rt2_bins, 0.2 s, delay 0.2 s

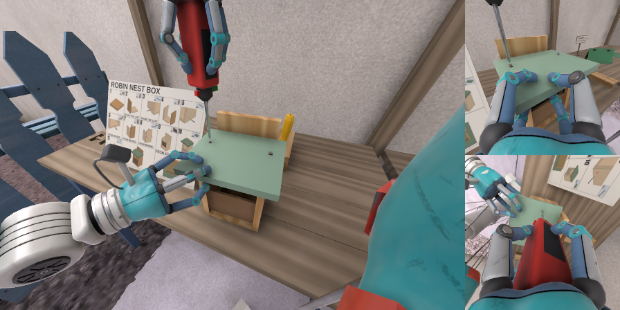R 393 -218 1208, -1 0 -100, -3 -100 0, 35, tips 0 -25 122, 26 0 122, 0 24 122, -23 0 122. L 334 -156 1046, -11 -99 -2, -71 6 70, 21, tips 0 20 121, 19 0 121, 0 -15 121, -15 0 121. Base. Head -42 38. Camera 141 -58 1249, 59 -53 -62, -67 -74 0

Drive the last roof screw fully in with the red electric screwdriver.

0 128 128 128 128 128 128 213 128 128 128 128 128 128 128 128 128 128 128 128 128 128 128 128 128 128 156 128 127 128 126 128 128 128 131 128 131 128 128 128 128 128 128 128
